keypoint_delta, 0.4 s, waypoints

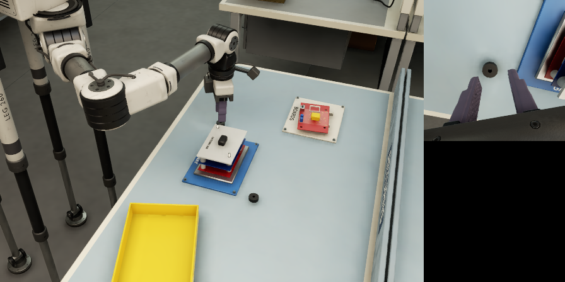R 29 785 1080, 0 100 0, 14 0 -99, 37. Base. Camera 837, 0 63 77, 100 -1 0

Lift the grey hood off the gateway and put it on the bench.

R501448436514501505486501494 B500500500
